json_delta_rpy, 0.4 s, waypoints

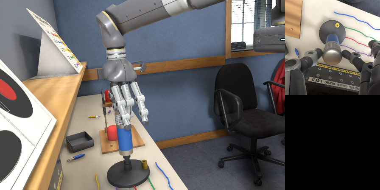R 641 22 227, 0 0 -100, -44 90 0, 48, tips 0 -37 175, 30 95 176, 0 34 178, -30 107 171. Base. Camera 587 651 430, -2 -97 -23, -100 4 -8

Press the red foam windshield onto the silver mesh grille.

{"arm": {"position": {"x": -20.8, "y": -19.1, "z": 20.0}, "rotation": {"roll": -1.4, "pitch": -4.4, "yaw": 15.1}, "grip": 0.48, "thumb": {"thumb_x": 0.0, "thumb_y": -12.0, "thumb_z": 0.0}, "index": {"index_x": 0.0, "index_y": 26.5, "index_z": -16.8}, "middle": {"middle_x": 0.0, "middle_y": 13.2, "middle_z": 0.0}, "ring": {"ring_x": 0.0, "ring_y": 13.0, "ring_z": -9.3}}, "base": {"forward": -0.2, "left": 0.0, "turn_left": 0.0}}
